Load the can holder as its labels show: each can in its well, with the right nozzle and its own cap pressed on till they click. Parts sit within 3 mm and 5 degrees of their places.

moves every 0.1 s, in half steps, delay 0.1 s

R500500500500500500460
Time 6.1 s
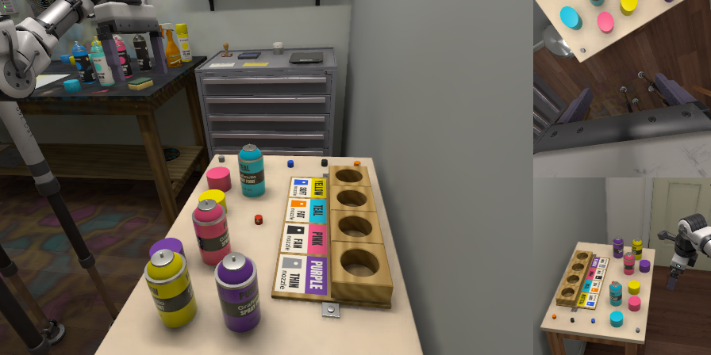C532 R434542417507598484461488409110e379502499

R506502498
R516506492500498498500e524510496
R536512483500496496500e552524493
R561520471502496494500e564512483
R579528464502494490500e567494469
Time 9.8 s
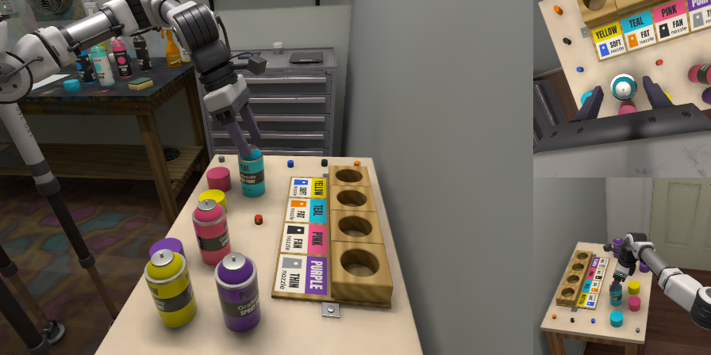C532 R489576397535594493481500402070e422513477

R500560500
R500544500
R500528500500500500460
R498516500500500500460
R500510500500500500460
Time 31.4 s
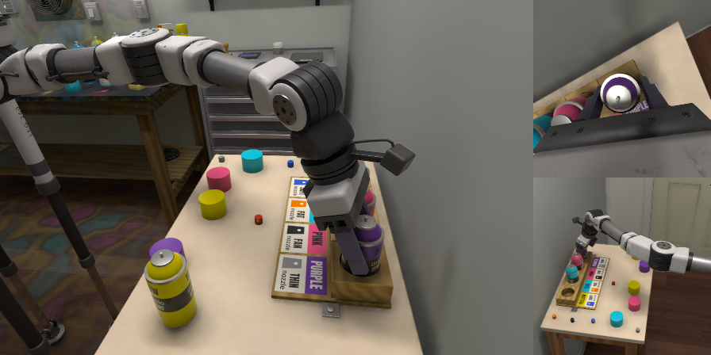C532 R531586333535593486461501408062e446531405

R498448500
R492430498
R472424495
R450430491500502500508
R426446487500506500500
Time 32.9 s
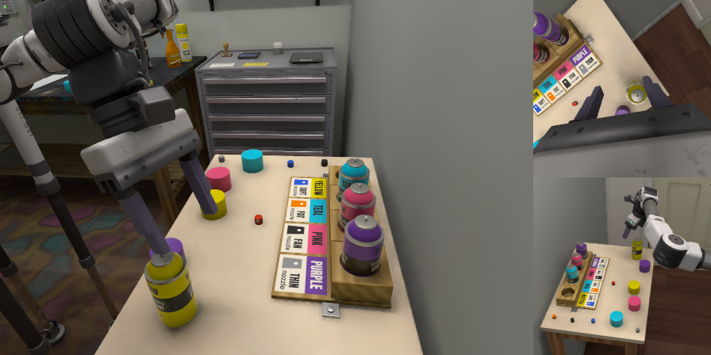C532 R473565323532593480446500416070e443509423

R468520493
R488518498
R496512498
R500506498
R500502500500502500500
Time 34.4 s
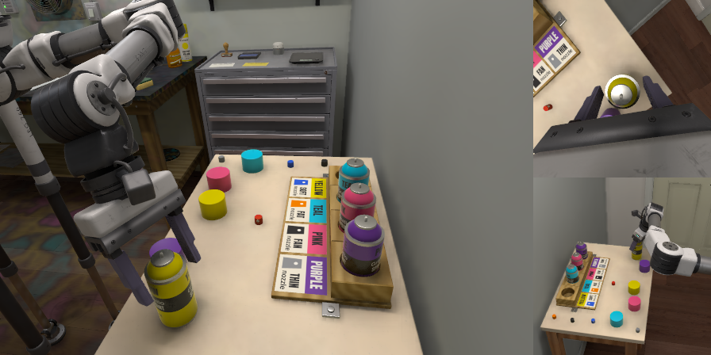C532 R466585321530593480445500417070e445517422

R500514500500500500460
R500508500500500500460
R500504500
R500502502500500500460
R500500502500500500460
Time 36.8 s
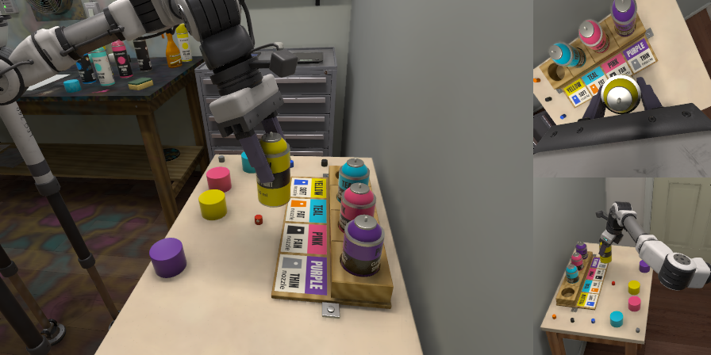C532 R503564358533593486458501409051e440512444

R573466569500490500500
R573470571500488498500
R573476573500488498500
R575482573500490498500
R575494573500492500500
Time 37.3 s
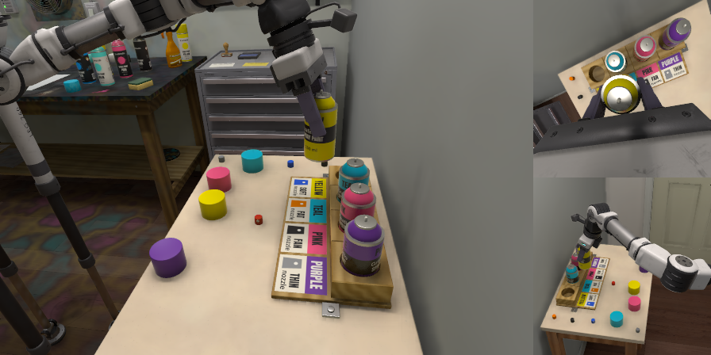C532 R523556378534593489468500405051e439511447

R571508569500492500500
R559528555
R541544539502496498500
R524562522
R510568510
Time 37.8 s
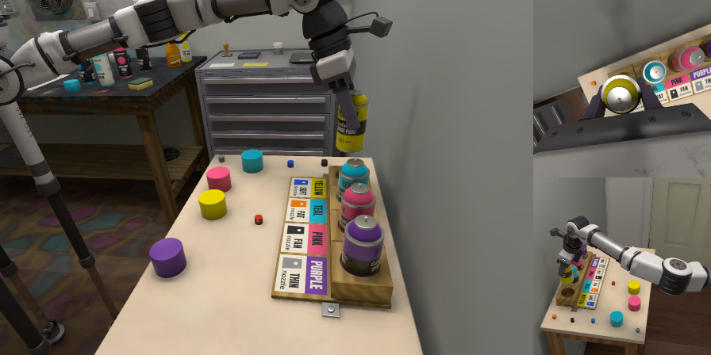C532 R539563393535593491473501404051e442517444

R502558504
R498538500
R498520498
R500510498
hold
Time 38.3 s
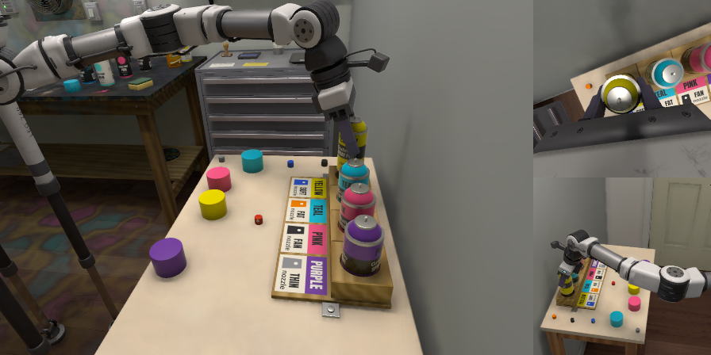C532 R540575393535593491473501404051e442523446

hold
hold
R498502500
R498508500
R498514502
R500514500
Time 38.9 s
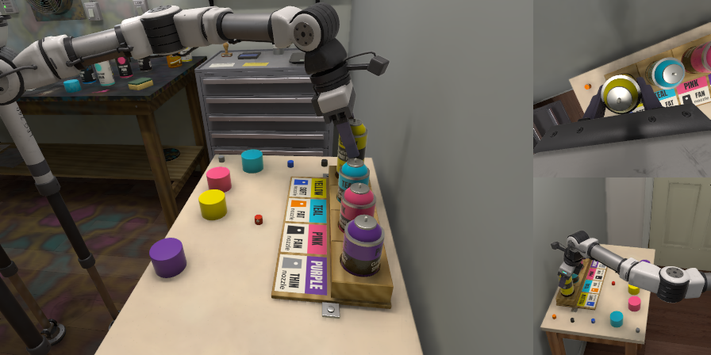C532 R539576393535593491473501404051e442524446

R500516500
R500518500
R500522500
R498524500
R498524500
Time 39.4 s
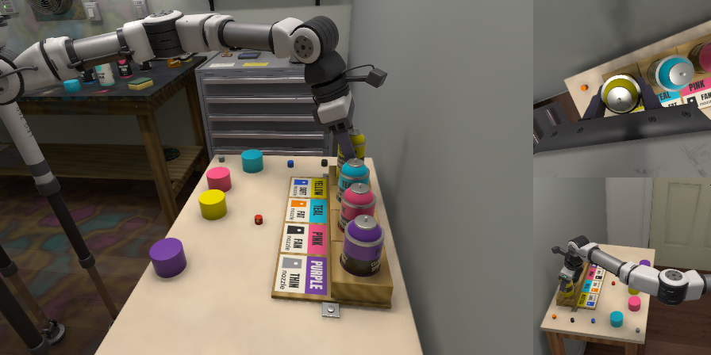C532 R539581393535593491473501404051e443527446

R500520500500500500511
R500514500
R500508500
hold
hold
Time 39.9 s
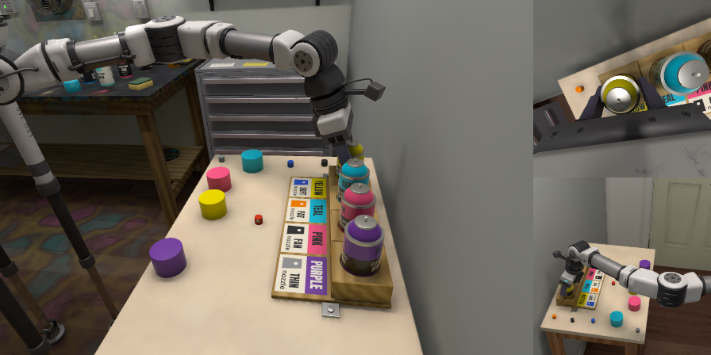C532 R539586393535593491473501404062e443529446

hold
hold
R500488500
R500474500
R500450500
R496432504
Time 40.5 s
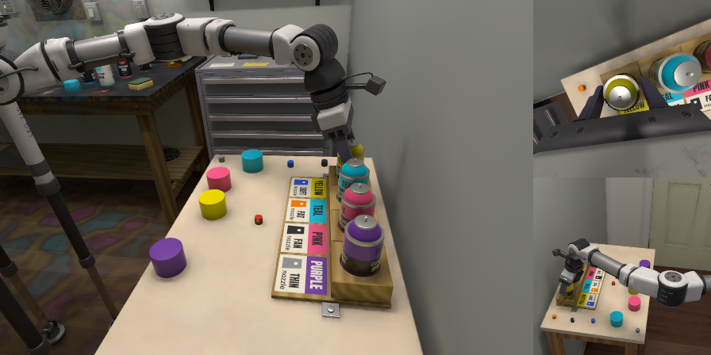C532 R539583393535593491473501404062e443528446

R486432514500498500500
R475446526500494500500
R459476543500490500500
R445504555498486500468
R439528565498484500500
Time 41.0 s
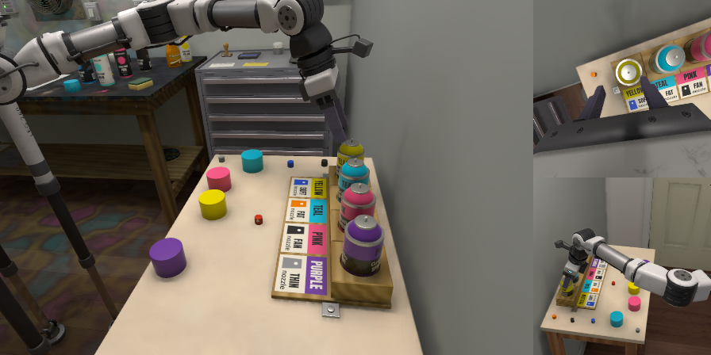C532 R532570400536593493478501402062e439519454

R437544567500482500500
R437554565500482500500
R439558563500484500500
R445558557500486502500
R453552547500490502500
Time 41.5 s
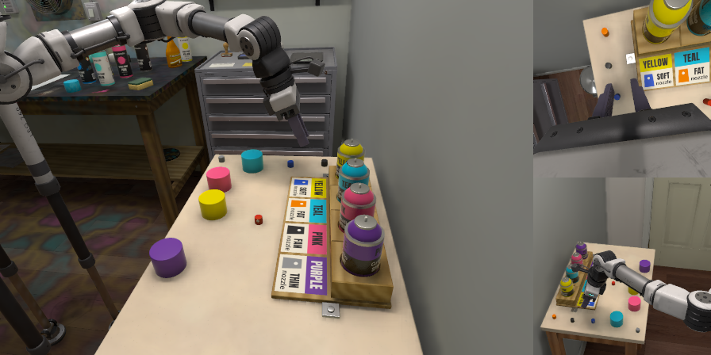C532 R515583418537593498494501400030e426520475

R469544529500494500500
R486532514
R496520504
R500510500
R500504500
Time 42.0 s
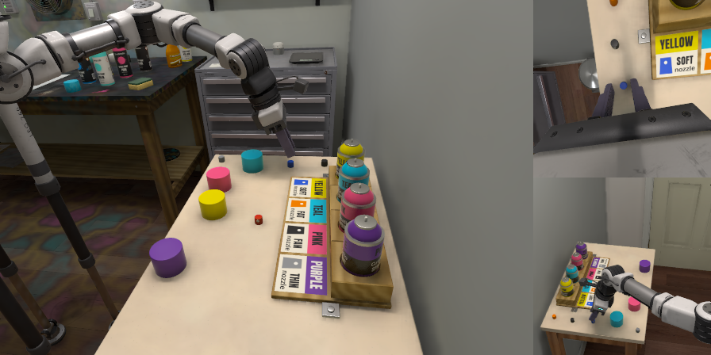C532 R510592423537593500498501400030e420523482

R500502500
hold
hold
hold
R500512500
R500524502
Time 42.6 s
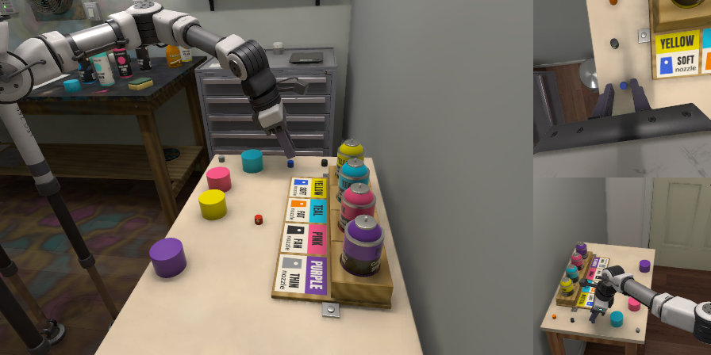C532 R510593423537593500498501400030e421523482

R500532502
R500532500
R500524498
R500514500
hold
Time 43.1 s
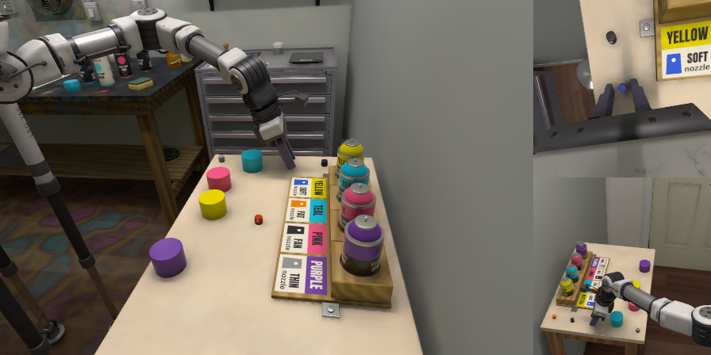C532 R510600423537593500498501400030e421527482

hold
R500500500500498500470
hold
hold
hold
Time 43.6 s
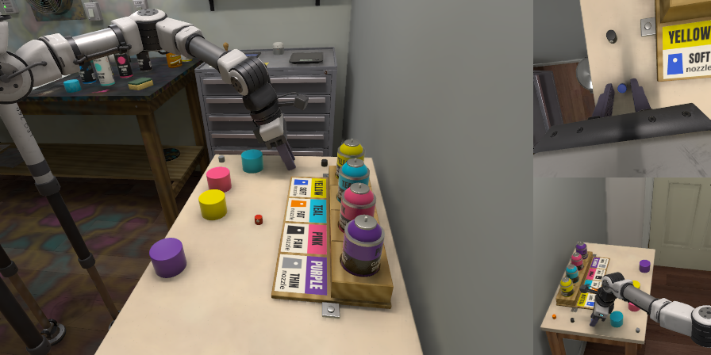C532 R510600424537593500499501400029e422527482

hold
hold
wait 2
R500490500
R502474498
R506452492
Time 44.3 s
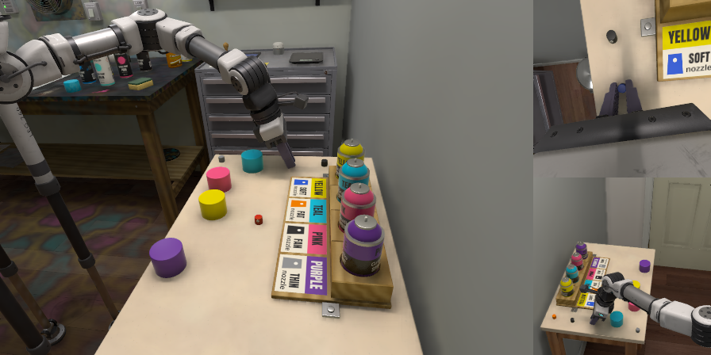C532 R510600424537593500499501400014e421527482

R516432484500502500500
R533424467500504502500
R547426451500504500500
R557434439500504500500
R561440437500506500500
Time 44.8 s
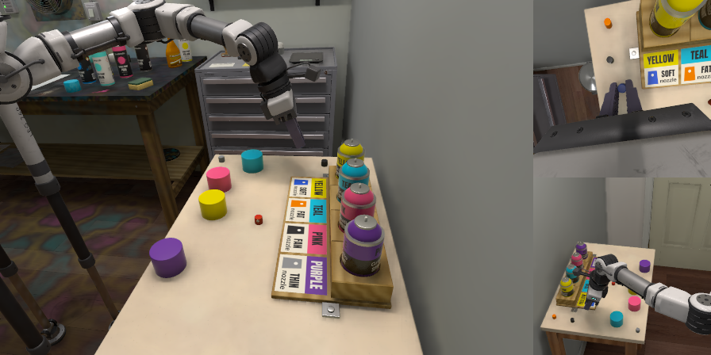C532 R516582417537593499497500400014e426520475

R563444433500506500500
R565448433500506498500
R561458437500506498500
R551470447500506498500
R535488465
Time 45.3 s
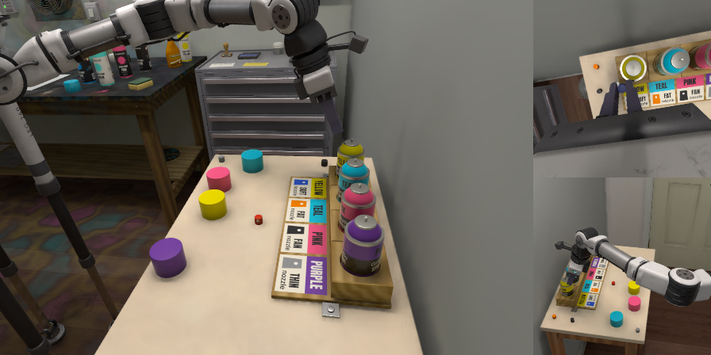C532 R533568399536593497491500400014e438517453

R520504480
R510512492
R504510498
R500506500
hold
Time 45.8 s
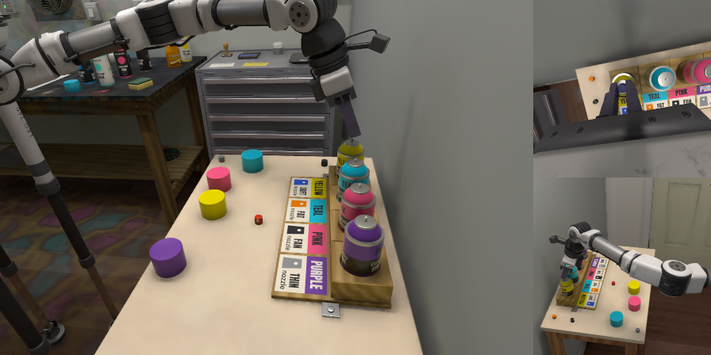C532 R539568394537593497490500401014e442519444

hold
hold
R498504502
R498508502
R498508500
R500508500
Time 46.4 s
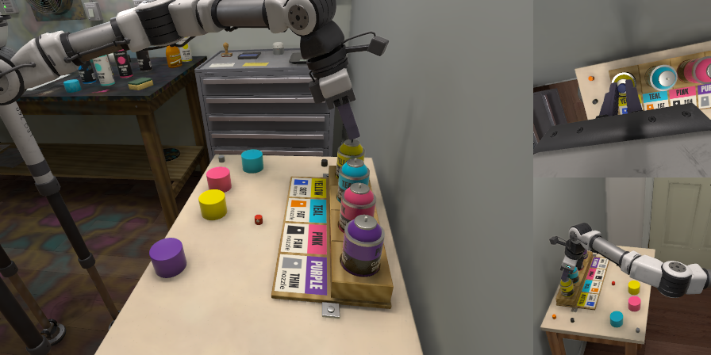C532 R538569394537593497490500401014e442519445

R500510500
R500512500
R500518500500500502500
R500528500
R500542500502500504500
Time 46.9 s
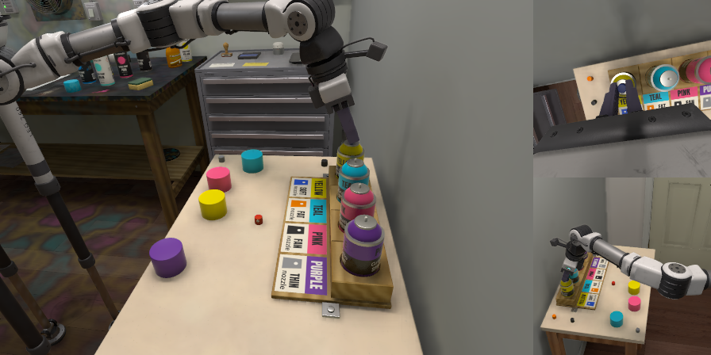C532 R538571394537593496490500401014e442520445

R498554500502500506500
R500554500
R500550500
R500538500
R500522500500500506500
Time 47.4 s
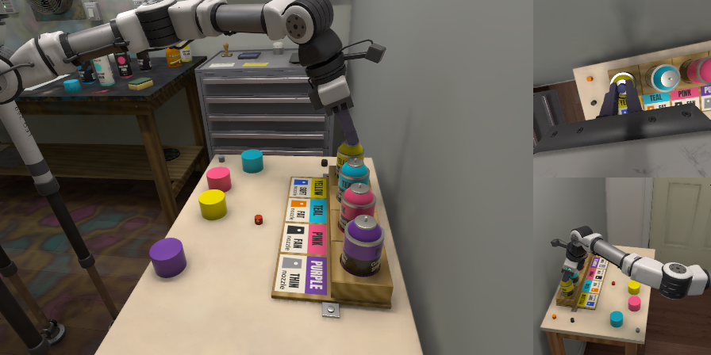C532 R538571394538592497490500400014e442521445

R500506500500500504500
R500490500
R500484500500500500500
R500480500
hold
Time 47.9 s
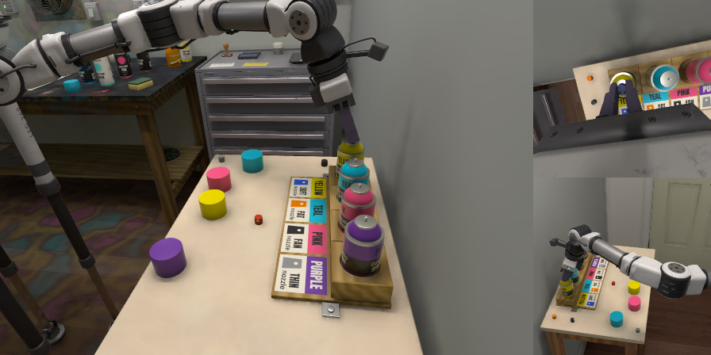C532 R538571394536593497490500400014e442520445

hold
R500498500
hold
hold
hold
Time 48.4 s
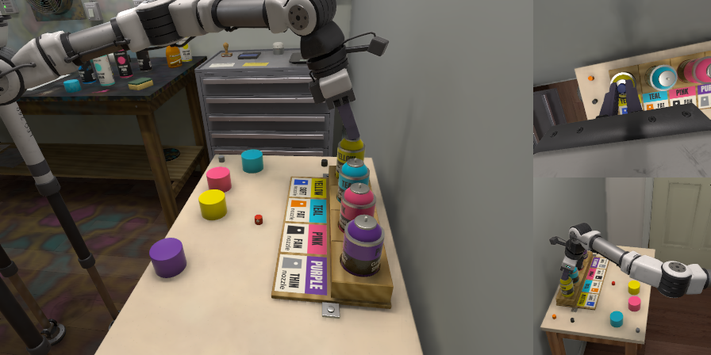C532 R538569394537593496490500400014e442519445

R500504500
R500512500500500500516
R500512498
R500506500
R500500500
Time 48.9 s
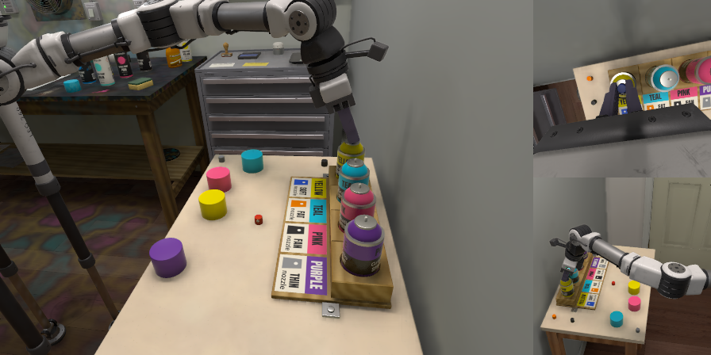C532 R539571394537593496490500400015e442520445

hold
hold
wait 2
R500490500
R500478500
R502462506
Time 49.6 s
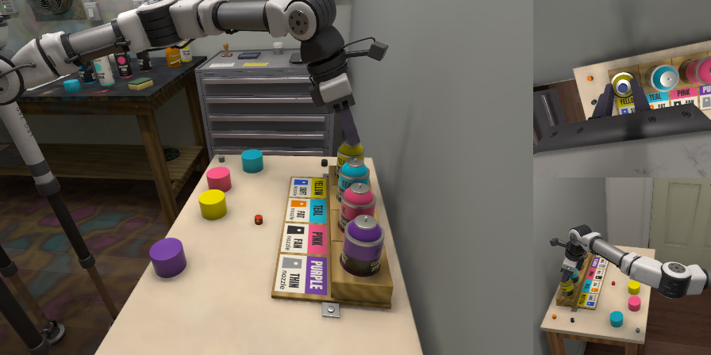C532 R539570394537593496490500400030e442520445

R506458514
R515476532500500498500
R523502552500498498500
R529532571500496498500
R531554577500496496500
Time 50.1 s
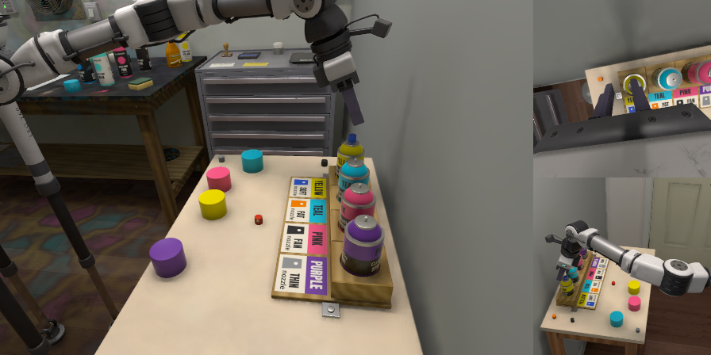C532 R541563401537593497491500400030e441517446

R531570573500496496500
R527578561
R517582542500498498500
R509578526
R504560512
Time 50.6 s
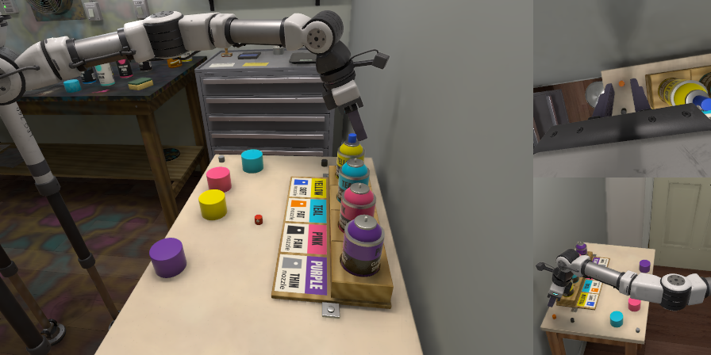C532 R549582418540592498493500400030e441528451

R502538502
R500520498
R498512498
R500506500
hold
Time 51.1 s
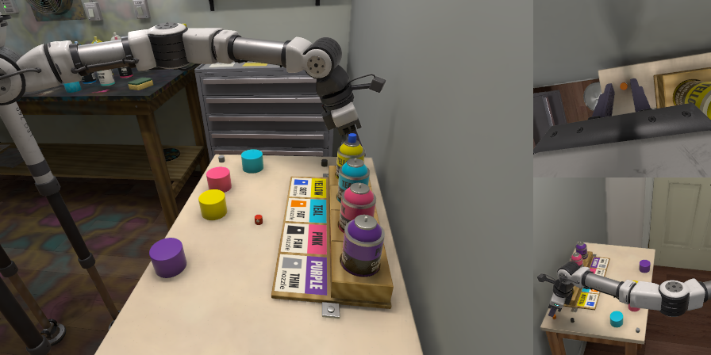C532 R549592419540592498494500400030e441533452

R500500500
hold
hold
R500512500
R498524498
R498532498
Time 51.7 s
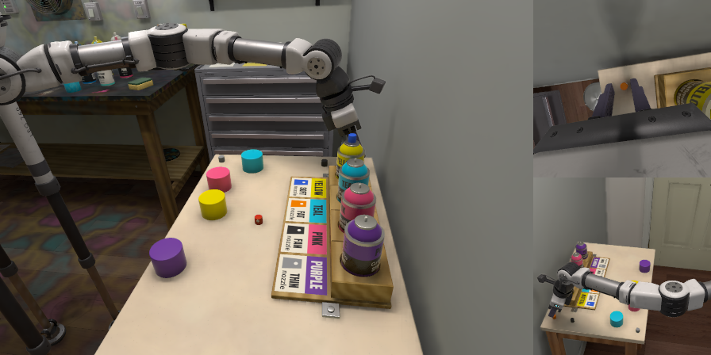C532 R549593419540592498494500400030e441534452

R500532500
R500524500
R500514500
hold
hold
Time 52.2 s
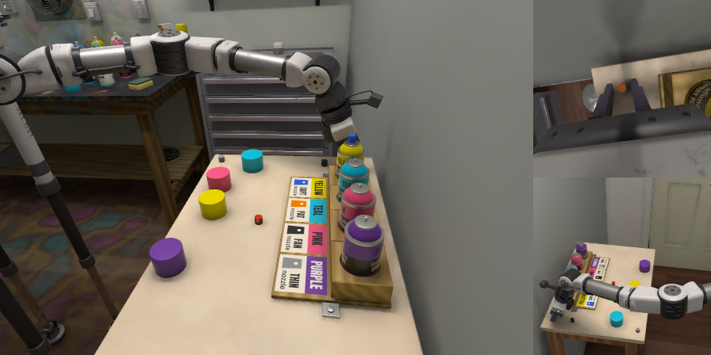C532 R549600419540592498494500400030e441537451

R500500500500500500470
hold
hold
hold
hold
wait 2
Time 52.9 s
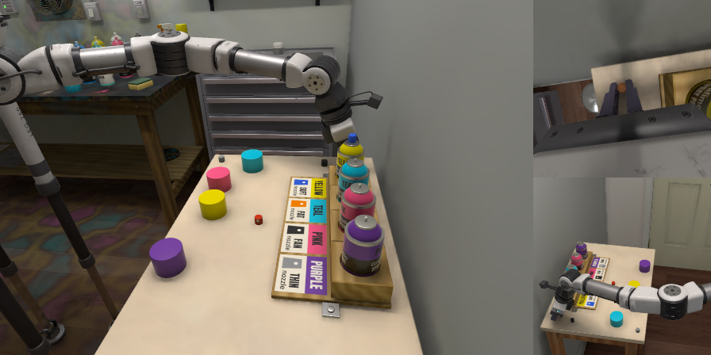C532 R549600419540592498494500400014e441537451

hold
R500490500
R500476500
R500452500
R500432500
R498414494
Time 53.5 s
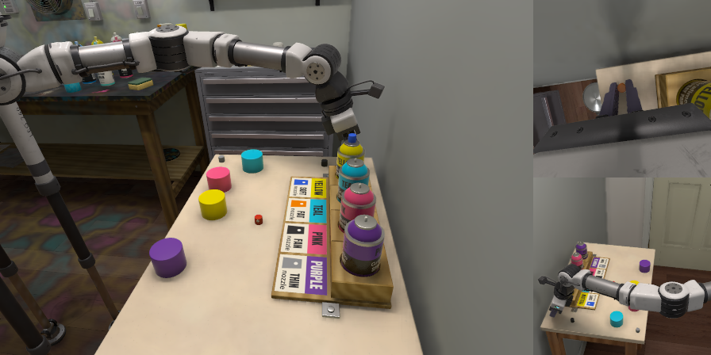C532 R549593419540592498494500400014e441534452

R496406484
R491406468500502500500
R485414452500504500500
R481430434500506500500
R478448420500508500500
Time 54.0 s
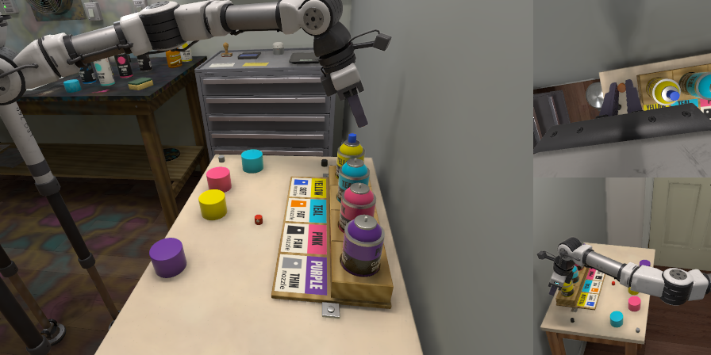C532 R546569411540592497492500400014e441522450

R474466407500508502500
R472478403500508500500
R470490401500510500500
R472498405500510500500
R476510418
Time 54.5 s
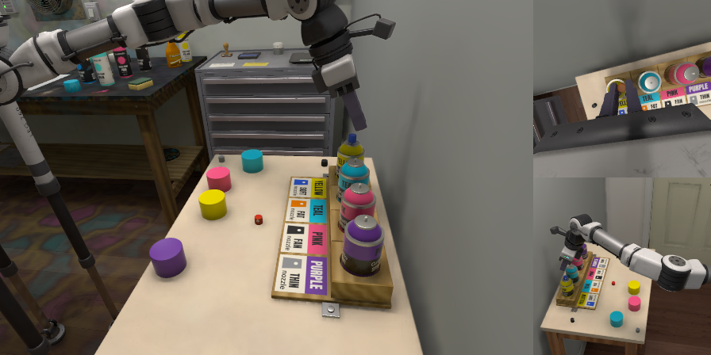C532 R539562385540592494483501401014e442516441

R483520440500504500500
R491526466
R496526488
R500520500
R500512502
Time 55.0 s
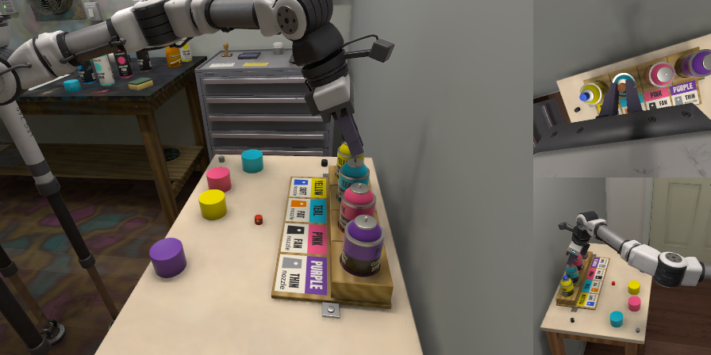C532 R536567374539592493481501402014e444518436

hold
R500502500
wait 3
R500502500
R502504498
R502508498
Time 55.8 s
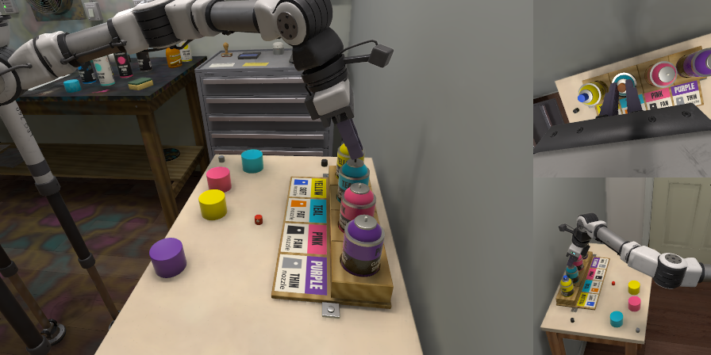C532 R536569374539592493481501402014e444519436

R500508500
R500510500
R500512500
R500518500500500502500
R500528500500500504500
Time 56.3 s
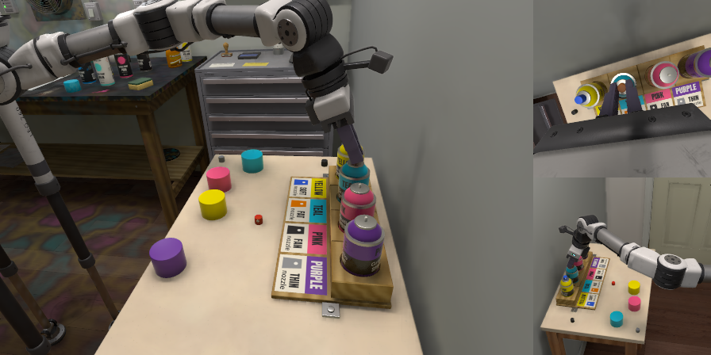C532 R536570374540592493481501402014e444520436

R500540500
R500552500502500506500
R500550502
hold
R500536500502500506500
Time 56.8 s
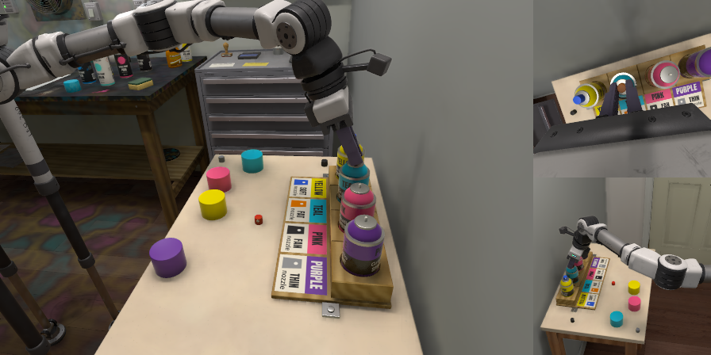C532 R536571374540591492481500402014e444521436

R500520500502500504500
R502504500
R502490500500500502500
R500482500
R500480500
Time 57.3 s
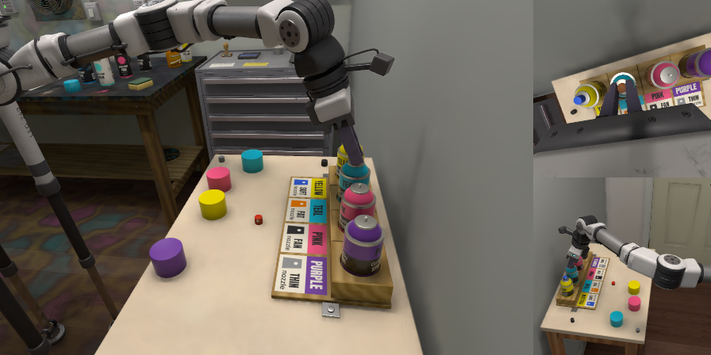C532 R536571374539592493481500402014e444520436

R500488500
hold
hold
R500504500
R500510500500500498516
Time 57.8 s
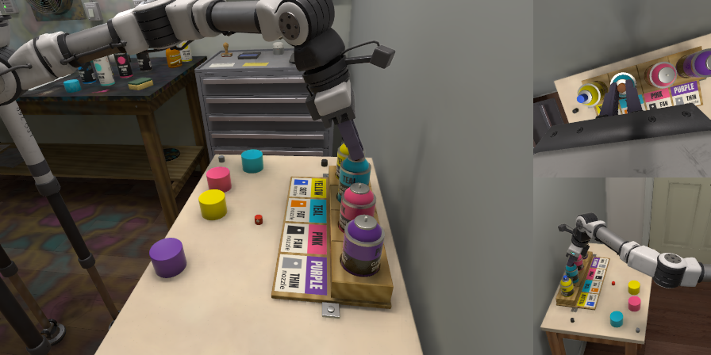C532 R536569374539592493481500402014e444519435

R500510500
R500506502
hold
hold
hold
hold
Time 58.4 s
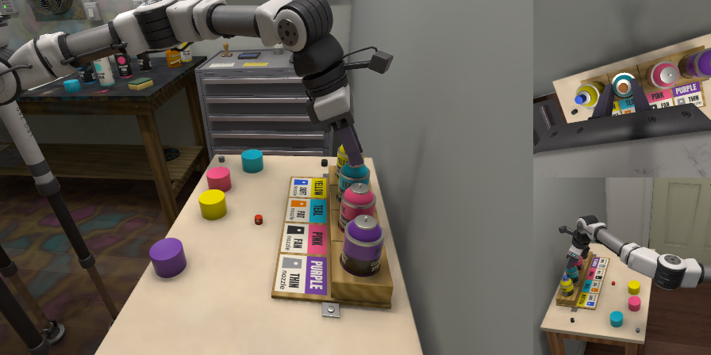C532 R536571374540592493481501402030e444520436

hold
R500488498
R500476502
R498466520
R495466542500498500500
R493478572500496502500
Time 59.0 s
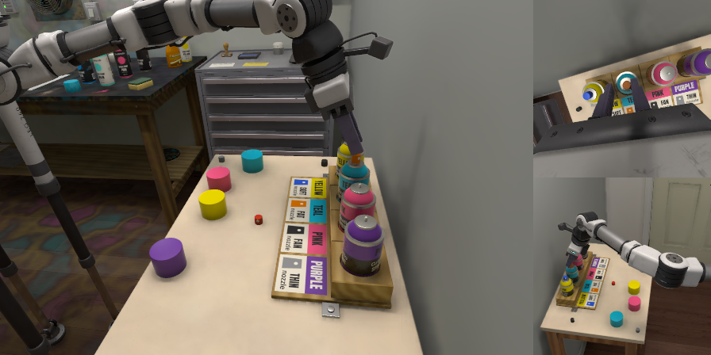C532 R536566375539592493481501402030e443518437

R490492596500494502500
R488506608500492502500
R486514610500490502500
R486524608500492502500
R488536602500492500500
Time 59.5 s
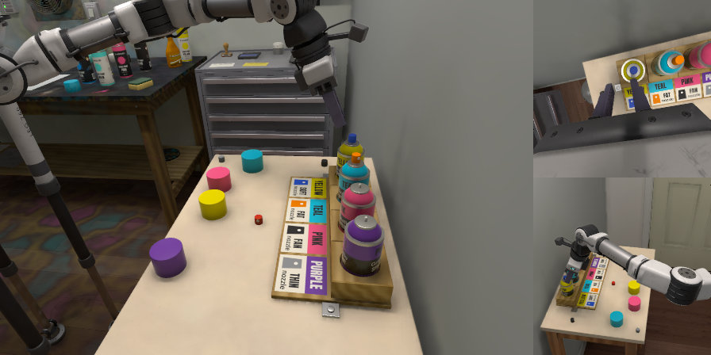C532 R532565404539592496488500401030e437515455

R490556590500494500500
R493572572500496502500
R495584546
R498586522500498500500
R498568508
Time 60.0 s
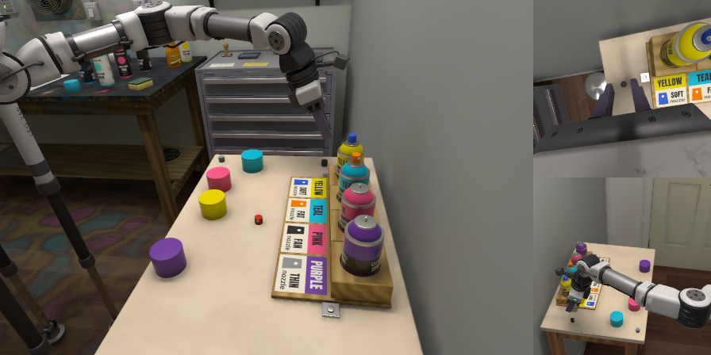C532 R530583423538592497492500400030e430523470

R498544502
R500524500
R500514500
hold
hold
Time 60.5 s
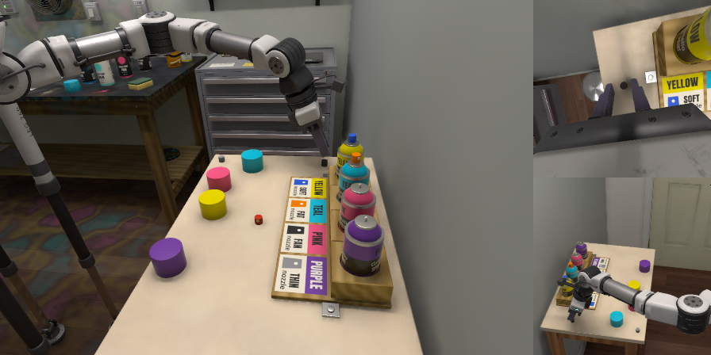C532 R530592423539592497493500400030e431528471

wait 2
R500512498
R500524498
R502532500
R502532502
R500526500
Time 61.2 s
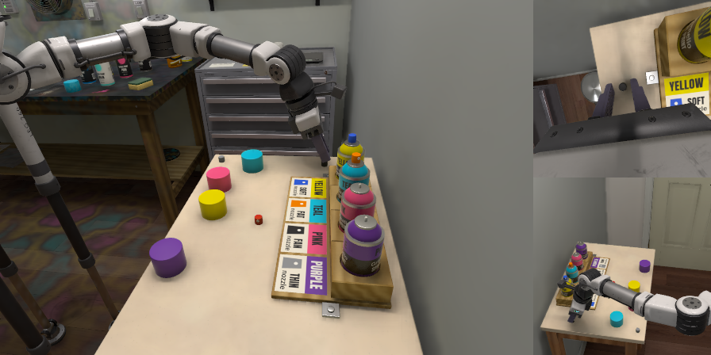C532 R530596423539592497493500400030e431530470

R498514498
hold
R500500500
R500500502500500500470
hold
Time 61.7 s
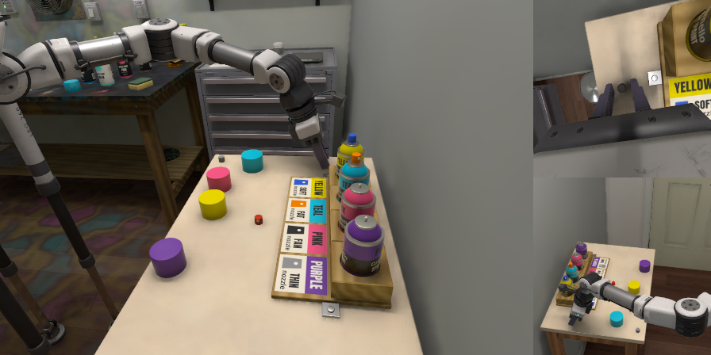C532 R530600423539592497493500400030e431532470

R500500500
hold
hold
hold
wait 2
R500488500
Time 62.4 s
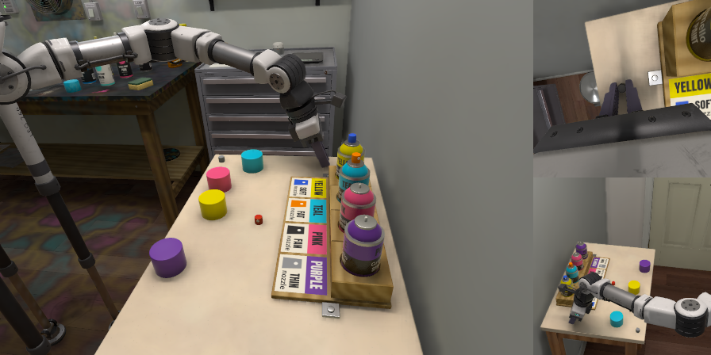C532 R530600423539592497493500400014e431532470

R500472500
R500446500
R500424494
R502408478
R503406458500502500500
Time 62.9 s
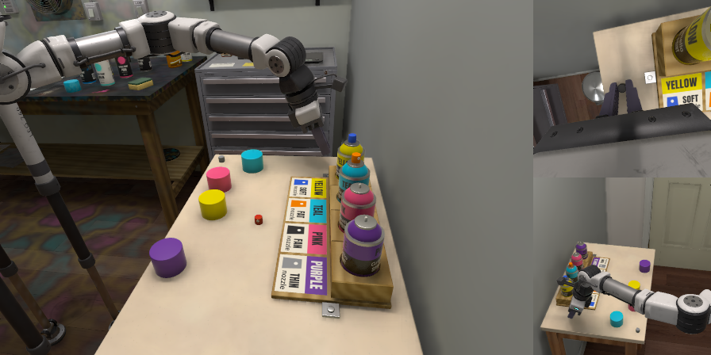C532 R530589423539592497493500400014e431527470

R503416436500506500500
R504430418500506500500
R504444406500508500500
R504456398502510500500
R506466394500510500500
